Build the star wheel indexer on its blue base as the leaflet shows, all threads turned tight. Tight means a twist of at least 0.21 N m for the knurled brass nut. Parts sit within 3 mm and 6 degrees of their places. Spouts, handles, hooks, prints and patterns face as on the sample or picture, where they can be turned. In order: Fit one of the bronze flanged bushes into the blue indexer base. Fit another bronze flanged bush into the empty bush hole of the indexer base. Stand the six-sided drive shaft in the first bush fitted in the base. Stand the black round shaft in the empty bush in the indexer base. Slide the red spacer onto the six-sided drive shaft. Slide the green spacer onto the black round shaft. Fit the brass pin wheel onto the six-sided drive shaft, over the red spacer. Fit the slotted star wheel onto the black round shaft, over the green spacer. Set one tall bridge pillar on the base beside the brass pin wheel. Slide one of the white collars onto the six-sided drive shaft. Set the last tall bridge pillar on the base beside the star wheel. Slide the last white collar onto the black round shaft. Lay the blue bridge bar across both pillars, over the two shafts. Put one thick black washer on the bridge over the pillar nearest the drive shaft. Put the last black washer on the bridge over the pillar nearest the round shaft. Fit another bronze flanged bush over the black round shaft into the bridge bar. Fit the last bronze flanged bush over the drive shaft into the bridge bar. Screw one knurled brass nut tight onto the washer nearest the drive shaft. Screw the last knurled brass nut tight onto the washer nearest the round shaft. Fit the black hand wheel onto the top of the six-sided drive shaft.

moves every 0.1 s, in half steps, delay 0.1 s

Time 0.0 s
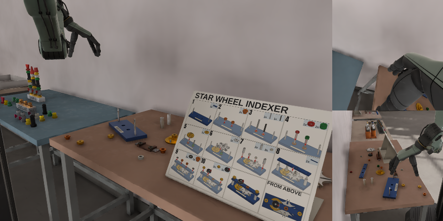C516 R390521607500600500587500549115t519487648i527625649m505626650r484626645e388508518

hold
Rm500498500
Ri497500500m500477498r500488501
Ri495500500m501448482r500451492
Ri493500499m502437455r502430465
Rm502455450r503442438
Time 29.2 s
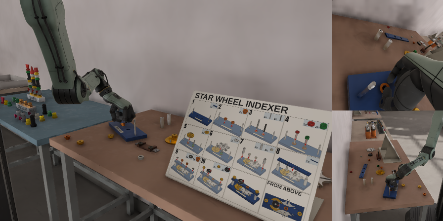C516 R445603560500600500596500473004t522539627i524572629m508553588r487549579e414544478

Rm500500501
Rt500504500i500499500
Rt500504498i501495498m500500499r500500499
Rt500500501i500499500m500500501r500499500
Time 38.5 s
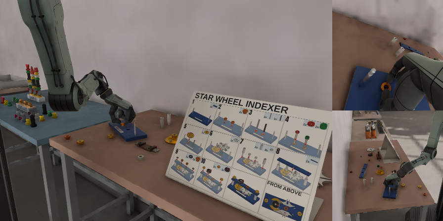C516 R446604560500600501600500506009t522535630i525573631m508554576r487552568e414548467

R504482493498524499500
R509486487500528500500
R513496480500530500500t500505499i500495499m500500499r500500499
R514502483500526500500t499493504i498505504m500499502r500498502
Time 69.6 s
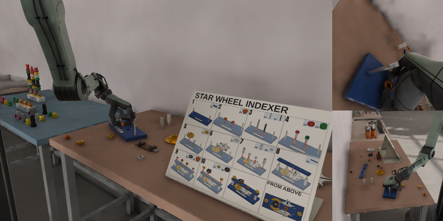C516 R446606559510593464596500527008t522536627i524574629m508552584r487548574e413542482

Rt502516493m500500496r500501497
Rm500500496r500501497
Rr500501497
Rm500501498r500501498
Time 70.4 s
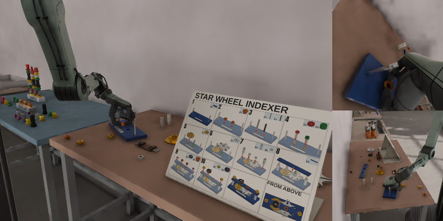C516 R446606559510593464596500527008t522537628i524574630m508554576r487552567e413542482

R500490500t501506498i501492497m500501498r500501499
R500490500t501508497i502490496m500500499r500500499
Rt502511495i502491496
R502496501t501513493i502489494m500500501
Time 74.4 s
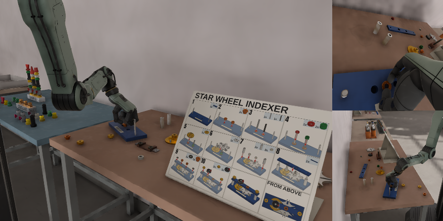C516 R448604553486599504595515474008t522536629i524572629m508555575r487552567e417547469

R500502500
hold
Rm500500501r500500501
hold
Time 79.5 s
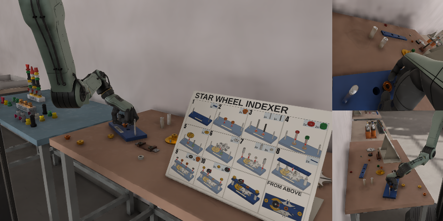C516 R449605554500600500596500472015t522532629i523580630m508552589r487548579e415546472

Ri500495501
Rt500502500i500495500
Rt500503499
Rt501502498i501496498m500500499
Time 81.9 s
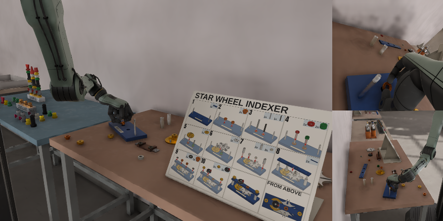C516 R445603560518598495594481472008t522536630i524571629m508554576r487552567e411542482

R503502499502500508500
R504504498505500518500
R502504497504500519500
R502502497505500515500t501511493i501494498
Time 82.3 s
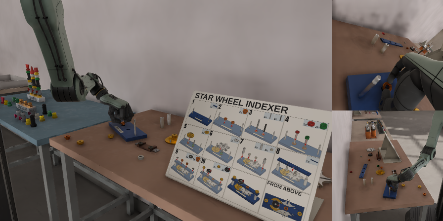C516 R445604560512599497595488472008t522536630i524571629m508554576r487552567e412543480

R500502500
R500502500501500503500
R500502500
hold
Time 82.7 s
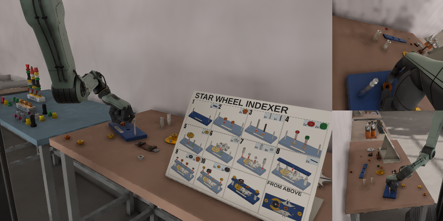C516 R445604560505600499596495472008t523536629i524572630m508554576r487552567e413544479

hold
hold
R497498501
R494498501
hold
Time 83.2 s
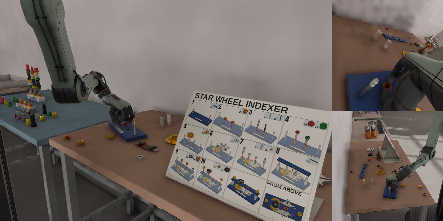C516 R445604560505600499596495472008t523536629i524572630m508554576r487552567e413544479

R497500501
R497500501
R496500499
hold
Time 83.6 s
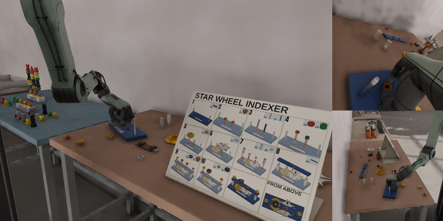C516 R445604560505600499596495472008t523536629i524572630m508554576r487552567e413544479

hold
hold
R500502500501500503500
R500504500502500508500
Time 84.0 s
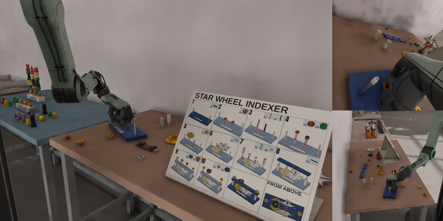C516 R444604560505600499596495472008t523537629i524573630m508554576r487552567e413544479

R503506499504500512500
R503506499505500515500
R503506499505500518500
R503506499504500519500
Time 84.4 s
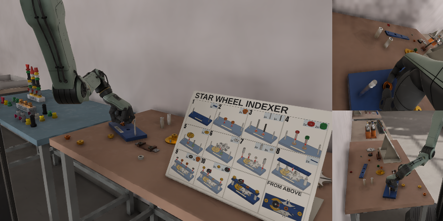C516 R445605560495600502596505472008t522537628i524573630m508554576r487552567e415545477

R504506501505498518500
R504506501505500518500i501493500
R504506501505500518500
R504506501505500515500
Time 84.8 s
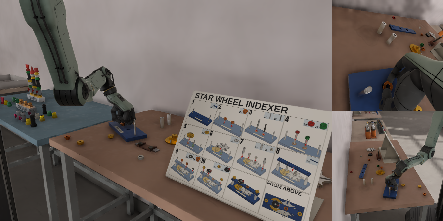C516 R445605560483598505595517472008t522537629i524573629m508554576r487552567e417545476

hold
hold
R501502496
R500500493
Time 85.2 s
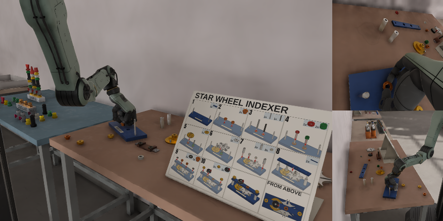C516 R445605560477597507593524473008t522537629i524573631m508554576r487552567e418545475

hold
hold
R499502497
hold
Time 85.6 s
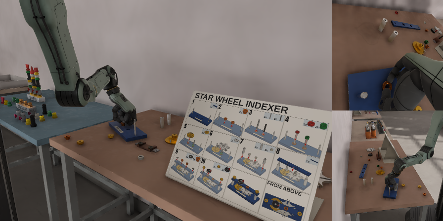C516 R445605559477597507593524473008t523537629i524574631m508554576r487552567e418546474

Ri501491497
R499500497
R499498497
R499498497
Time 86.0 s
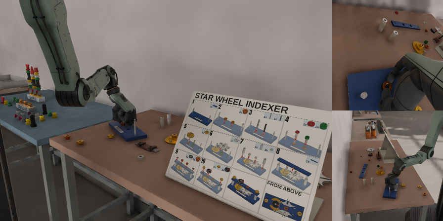C516 R445605559477597507593524473008t523537629i524573631m508554576r487552567e418546474

hold
hold
hold
R503496495
R509494487
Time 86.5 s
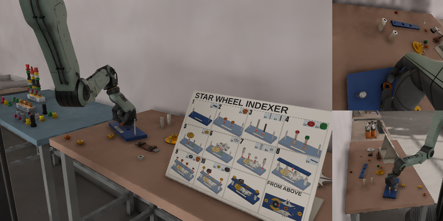C516 R445604559477597507593524473008t522537629i524574631m508554576r487552567e418546474

R513496480499500497500
R514500478
R511504483
R507506490
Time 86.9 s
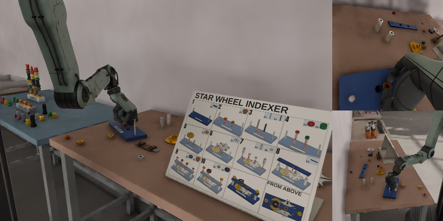C516 R448604555478597507593523473008t522537629i524574631m508554576r487552567e418547470

R503506495
hold
R501500498498500499500
hold
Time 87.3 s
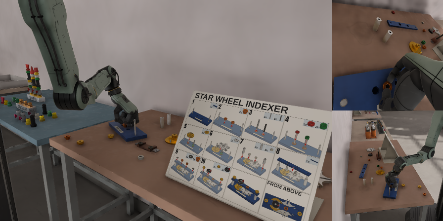C516 R448605554478597507593523473008t522537629i524574631m508554576r487552567e419547469

R500502500t501508497i501493498
Rt500503498i500498499
Rt500499500i500501500
hold
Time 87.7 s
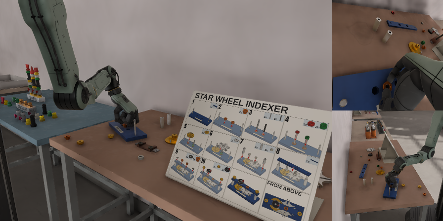C516 R449605554478597506594522473008t522536629i524574631m508554576r487552567e419547470

Rt500499500
Rt500499500i500501500
Rt500496501i499503500
Rt501492500i499509499m500499504r500499503
Rt500494500i499507499m500499507r500499506
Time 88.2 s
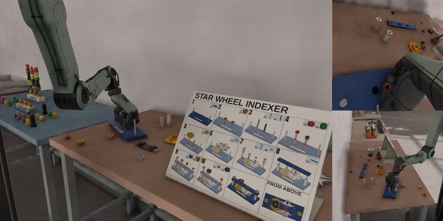C516 R449605554478597506594522473012t522534629i523576631m508554576r487552567e419547470

Rt500498499i500504499m500500507r500499506
Rt500502500m500500507r500499506
Ri500499500m500499506r500498505
Rm499499505r500498505
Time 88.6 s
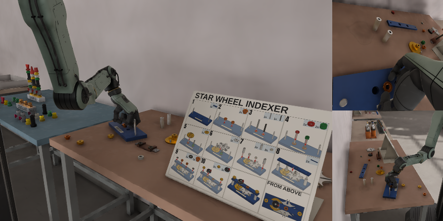C516 R449605554478597506594522473020t522529628i523583630m508553584r487550574e419547469

hold
hold
R499492502501500496500t500498500i500502500m500500501
R497482501498500492500t500494500i499506500
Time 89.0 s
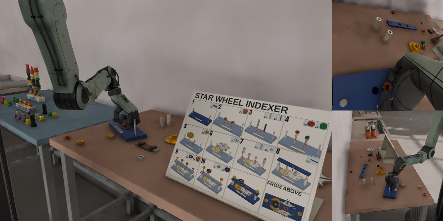C516 R449605554478597506594522473017t522530629i523582630m507552589r487548579e419547470

R496472499495500485500t499491502i499509502
R496468502494500480500t497490508i498509507
R495472504494500480500t497493508i498508509
R494478501493500481500
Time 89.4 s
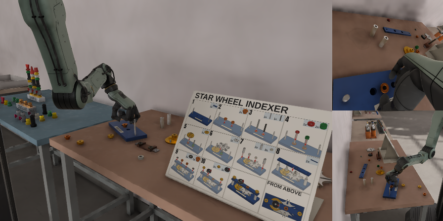C516 R448599554489599504595511472031t521522632i521591634m508552590r487548579e417547471

R497484501494500487500t498498503
R497492501497500493500
R500498500499500497500t500499501
Rt502499500
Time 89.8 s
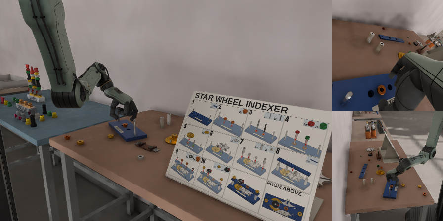C516 R448596554499600500596501472038t518517638i520596640m508552590r487548579e415546473

hold
Rt501500500
hold
Rt500497503i500504504m500500505
Rt503488508i503514509m499502524
Rt497480509i504519509m499527548
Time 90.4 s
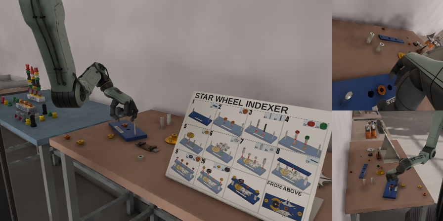C516 R448596554500600500596500472042t520514641i520599643m508552594r487548579e415546473

Rt499478506i508521505m500565551
Rt497484501i507514500m501561531
Rt502493500i506506500m502536509
Rt501496499i503502500m501519500
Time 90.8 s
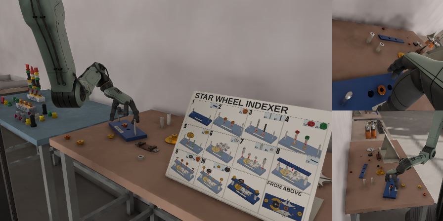C516 R448596554500600500596500472110t519490648i528624649m507613650r487548579e415546473

hold
hold
Rt500501501i500498501m500497500
Rt500505501i500495501m500492500
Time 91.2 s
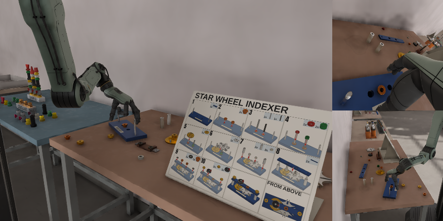C516 R448596554500600500596500472115t520487648i530624650m508625650r487548579e415546473

Rt500508501i500492500m500490500
Rt500511501i500491500m500490500
Rt500510500i500491499m500490500
Ri500490500m500489500
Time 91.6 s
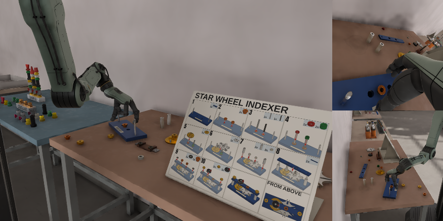C516 R448596554500600500596500472098t520496649i530614650m508613650r487548579e415546473

Rt500504498i500490500m500489500
Rt499503498i500490500m500489500
Rt499506500i500490500m500489500
Rt500509500i500489500m500489500
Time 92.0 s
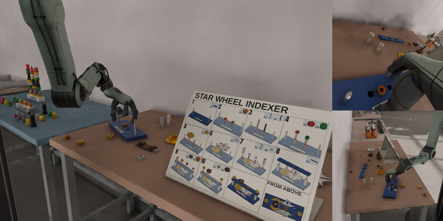C516 R448596554500600500596500472074t519505648i530599650m508597650r487548579e415546473

Rt500510500i500489500m500489500
Rt500511500i500489500m500490500
Rt500511500i500495500m500495500
Rt500511500i500495500m500496500
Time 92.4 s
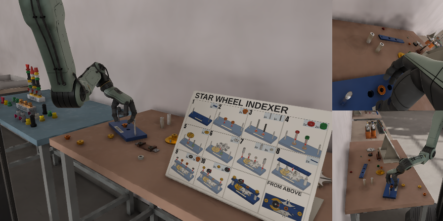C516 R448596554500600500596500472050t519516649i530587650m508585650r487548579e415546473

Rt500511500i500496500
Rt500501500i500498500m500498500
Rt500506499i500495499m500496499r500500498
Rt500501500i500499500m501500500r500500501
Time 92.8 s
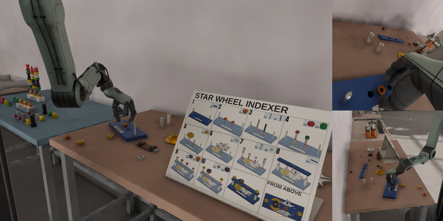C516 R448596554500600500596500472037t519526648i530582650m508582650r487548579e415546473

Rt500502500m501500500r500500501
Rt500507499i500498500m500498499r500500499
Rt500502500i500501500m500501500r500500501
Rr500500501
Rr500500501
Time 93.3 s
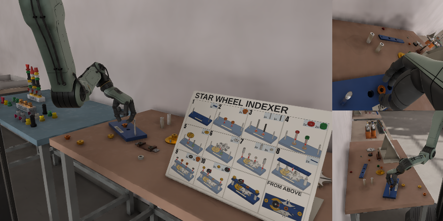C516 R448596554500600500596500472029t520532648i530581650m508580649r487548579e415546473

R500502500
hold
hold
R500500500
R500502500
